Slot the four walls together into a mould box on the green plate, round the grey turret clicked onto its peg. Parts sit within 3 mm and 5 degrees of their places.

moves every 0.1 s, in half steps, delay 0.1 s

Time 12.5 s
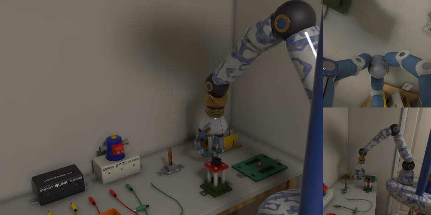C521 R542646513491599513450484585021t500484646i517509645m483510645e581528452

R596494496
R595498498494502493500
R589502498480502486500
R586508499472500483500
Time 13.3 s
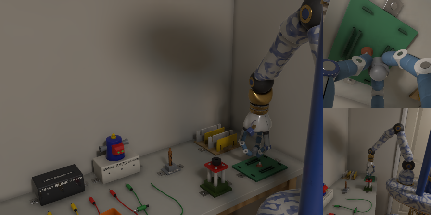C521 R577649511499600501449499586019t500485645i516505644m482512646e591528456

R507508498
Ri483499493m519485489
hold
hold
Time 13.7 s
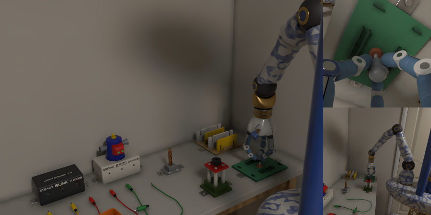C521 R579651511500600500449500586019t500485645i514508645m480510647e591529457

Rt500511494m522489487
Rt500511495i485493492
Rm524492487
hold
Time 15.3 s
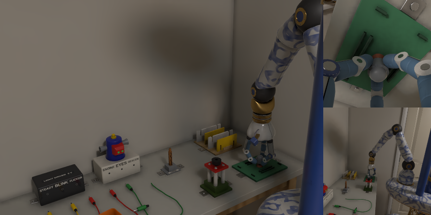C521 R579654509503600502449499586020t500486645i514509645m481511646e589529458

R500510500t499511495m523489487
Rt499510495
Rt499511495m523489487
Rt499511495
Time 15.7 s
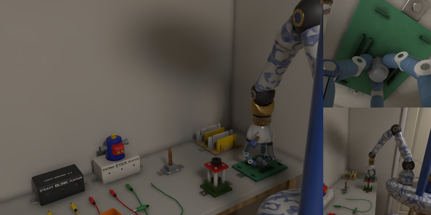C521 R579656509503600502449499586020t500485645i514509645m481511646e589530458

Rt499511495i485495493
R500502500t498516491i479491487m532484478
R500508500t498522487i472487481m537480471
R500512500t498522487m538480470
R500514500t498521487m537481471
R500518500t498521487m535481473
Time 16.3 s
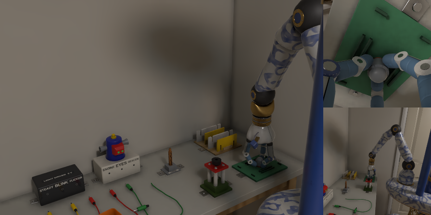C521 R579656509503600503449499586019t500486645i514509644m482511645e589530459

R500522500t498521488
R500526500t500523486i472483479m533481477
R500526500
hold
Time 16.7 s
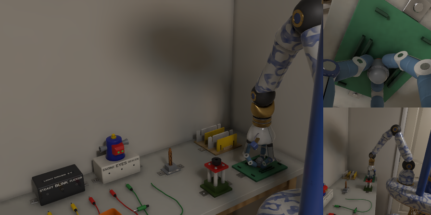C521 R579657509503600503449499586018t500486644i514508644m482511645e588530460

hold
R500508500
R500494500
R500492500
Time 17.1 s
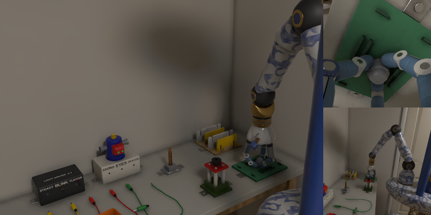C521 R579657509503600503449499586018t500486644i515507644m482512645e589530459

hold
hold
R500496500t500518490i477488485m526484484
R500498500t500506497i491496496m510494496
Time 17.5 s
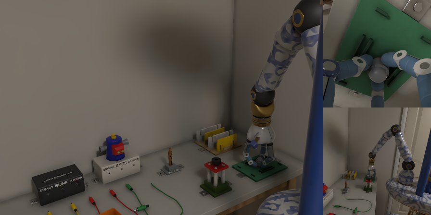C521 R579656509503600502449499586020t500485645i515507645m481512646e589530459

Rt500499500i500501500m499500500
Rt500499500i501501500m499501500
Rt500499500i501501500m499501500
Rt500498499i501501499m499501499
Rt500493500i505503500m496502500
Rt500490501i506505501m494503500
Rt500490502m495502501
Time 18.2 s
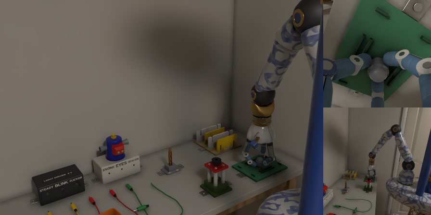C521 R579656509503600502449499586028t500481644i519509645m478514646e589530459

R501496498t500490502i504503501m498500500
R501474496t500489503i502502501m501499500
R501448498t500489503
R493428512501500498500t500498501
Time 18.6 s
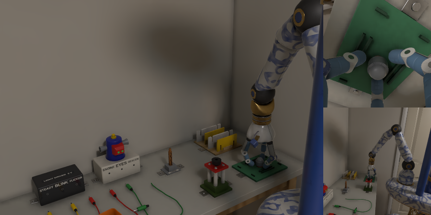C521 R579652509503600502449499586041t500470647i524513646m475515646e590528455

R482426530502500494500t500502500
R466446553504500491500t500504499
R454472574507500488500
R448492585507500488500
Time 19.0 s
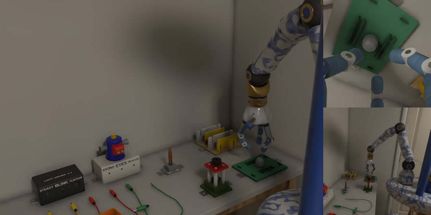C521 R574639517507600505449500586040t500471647i524514647m476514646e587528454

R447498587508500486500
R447500587510500487500
R445502586510500487500
R448504585509500488500
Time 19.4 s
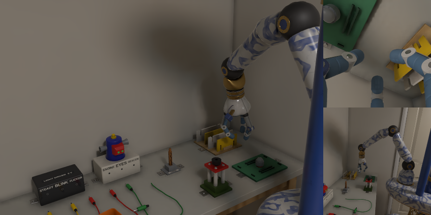C521 R564638536518598509450501586040t500472646i524514647m476514646e577537466

R451506582509498488500
R459510568508498490500
R467514552507500492500
R483512528506500496500
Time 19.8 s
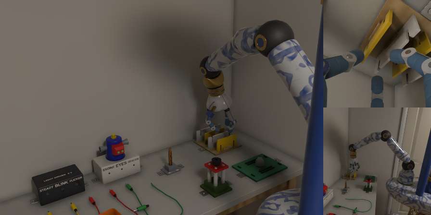C521 R554640551525596514449501586040t500472646i524514647m476514646e568549476

R495506509
hold
hold
R502512501t500502500i498499500m502499500
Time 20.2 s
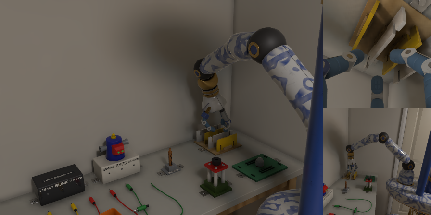C521 R553641554527595516449500586040t500472646i524514647m476514646e567550476

R499524502t500504500i496497500m503498500
R499532502t500504500m503498500
R500530500t500504500i496497500m503498500
R502524501t500504500i495498500m504498500
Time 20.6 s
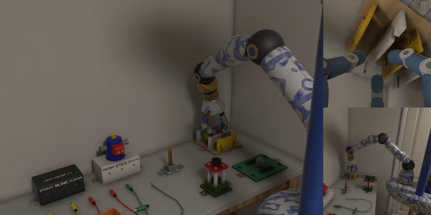C521 R553646554527595516449500586033t500476646i521511647m478513646e566552478

R500520500t500504500i495498500
R500512500t500504500i495498500m504498500
Rt500504500i495497500m504498500
Rt500504500i495497500m504498500
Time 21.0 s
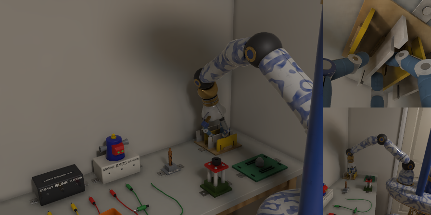C521 R553649554527595516449500586023t500480646i515509647m482511646e566553478

Rt500504500i495497500m504498500
Rt500504500i495497499m504497500
Rt500504500i495497499m504497500
Rt500504500i495497500m504497500
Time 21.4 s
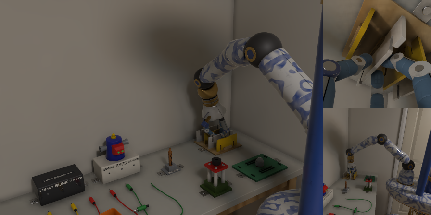C521 R553649554526595516449500586012t500485646i510506647m487508646e566553478

R500494500t500504500m504498500
R500470500t500499500i496497500m504498500
R503442497i499498499m504498500
R516428476m504497500
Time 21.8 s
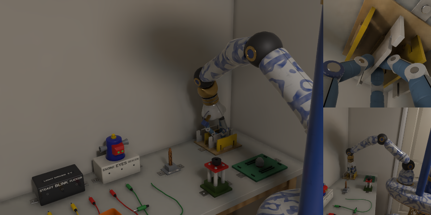C521 R553645554526595516449500586006t500486647i507505648m491506647e567551477

R530430451499500497500m505497500
R543454427t500502499i498499499m501499499
R551482413497502497500t500510496i488493493m510494493
R556498406497502497500t500517491i479488485m519489485
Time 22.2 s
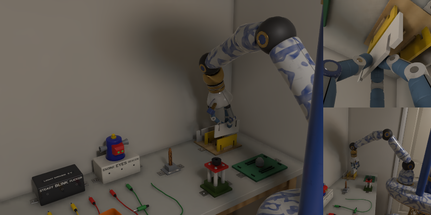C521 R560634543527595516449500586005t500485647i507504647m493504647e573537464

R556506406498502495500t500522487i474485478m525485479
R554520410498502495500t500520488i475485479m524486480
R549536418
R533550442497502497500i475486480
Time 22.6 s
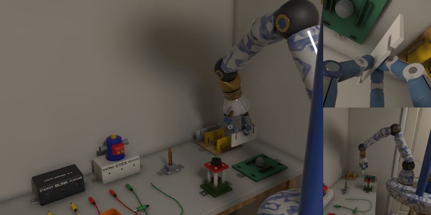C521 R571636523530594515450502587000t500488646i505503646m495503645e579529453

R519552469
R507536488
hold
hold
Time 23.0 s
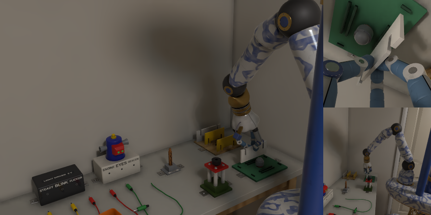C521 R574645517531594514451503587000t500488646i505503646m495503645e578530454

R500500500
hold
R499504502501500503500
R499508504503500503500
R499510504505500504500
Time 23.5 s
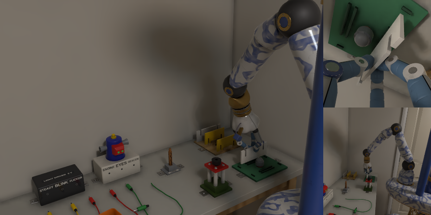C521 R574646517530594514451502587000t500488646i505503646m495503645e578530455

R497510503
R499510502
R500510500
R500510500
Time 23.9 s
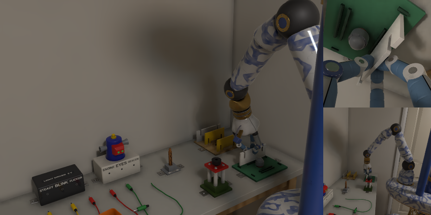C521 R574648518529594516451500587000t500488646i505503646m494503645e577531455

R500508500
hold
hold
Rt500512494i484491489m515491490
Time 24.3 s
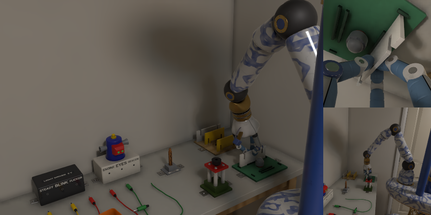C521 R574649518529594516451500587001t500487646i505503646m494503646e577531456

R500500500t500502499i497498498m503498498
Rt500499500i501500500m499500500
Rt500499500i501501500m499501500
Rt500499500i501501500m499501500
Rt500498499i502501499m498501499
Rt500492500i509505500m492504500
R500494500t500491500i510505500m491505500
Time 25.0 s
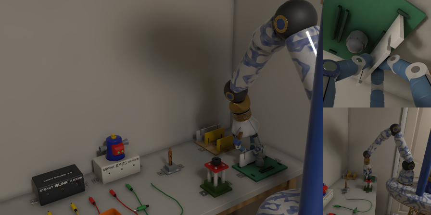C521 R574649518529594516451500587009t500483646i508505646m491505645e577531456

R499472502t500494501
R494448510t500500501
R479446537503500503500t500503501m498501501
R462458565505498504500t500503500
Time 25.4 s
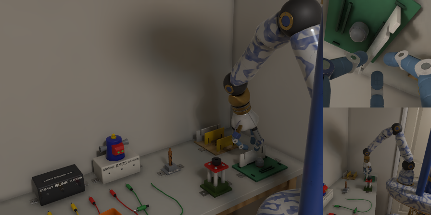C521 R572641521528595517451499587024t500478647i517509646m483510646e579530454

R451476582505496504500
R447490587505496504500
R447498587505498504500
R447500587507496505500e466544549
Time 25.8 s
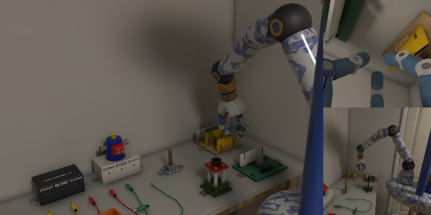C521 R561637539525595520449495586023t500480647i517510646m483510647e574536463

R449502587507496505500
R446502589507496505500
R448504589507496505500
R450504584509496505500
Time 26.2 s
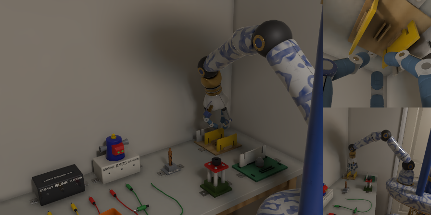C521 R550638558522595524447491585023t500480647i517510646m483510647e568548475

R458508570
R469514552505498504500
R482512530
hold
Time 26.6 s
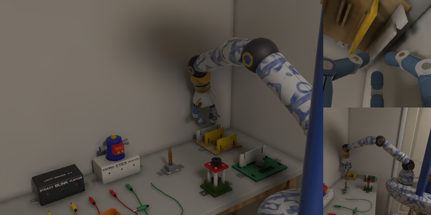C521 R544640569519594526447488584023t500480647i517510646m483510647e565558482

hold
hold
R500522500t500503500i498499501m503498500
R500542500503500499500t500505500i497498501m505497500
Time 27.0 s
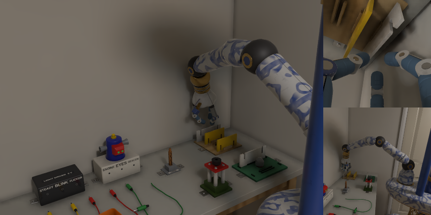C521 R544641569519594527446487583023t500481647i517510646m483510647e565559482

R499546502t500505500i496498500
R500534500t500505500i495497500m505497500
R503518499t500505500i495497500m505497500
Rt500505500i495497500m505497500
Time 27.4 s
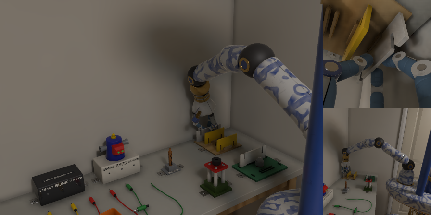C521 R544649570520594528446486583010t500487647i512507647m489506647e563561483

Rt500501500i495497500m505497500
Ri494497499m506496499
Rt500499499i494496499m502498499
R500500500t500506498i495496497m506496497
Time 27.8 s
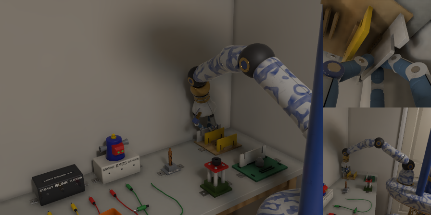C521 R544649570520594528446486583005t500486647i508505647m493505648e563561483

Rt500515493i487491491m514491490
Rt500522488i479487483m523486482
R500494500t500523486i477485480m525484479
R500468500
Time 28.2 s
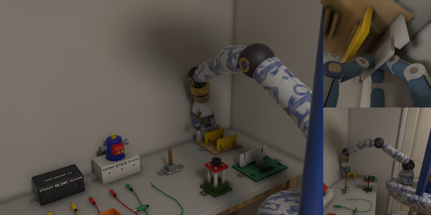C521 R544649569520594528446486583001t500489646i505504646m495504646e563561483

R501438496
R514424475498500499500
R530428450i477485480
R546452426497502497500
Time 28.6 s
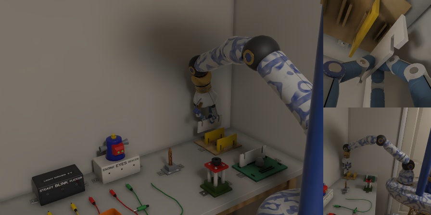C521 R547635564520594528446487583000t500489646i505504646m495504646e567551477

R556478410495502496500m525485479
R558494405495502496500
R560498401495502496500
R558500400495502496500
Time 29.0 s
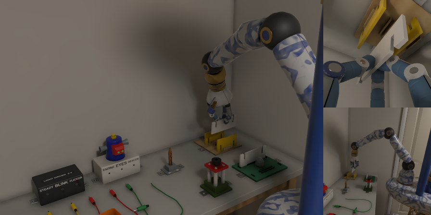C521 R558632545522594526447489584000t500489646i505504646m495504646e574536463

R559500403493502495500
R559500403493504495500
R559500403495504496500
R560500401495502496500
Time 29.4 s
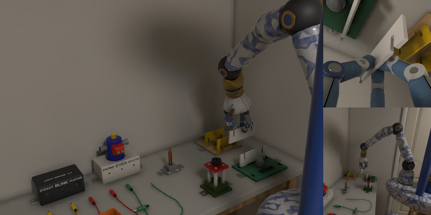C521 R570632524524594523448493585000t500489646i505504646m495504646e582527449

R559504403493502495500
R554520411
R543540427495502496500
R526556454
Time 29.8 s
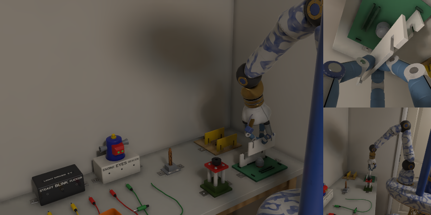C521 R581637506527594520448496585000t500489646i505504646m495504646e589523439

R511560483
R503540497
R500514500
hold
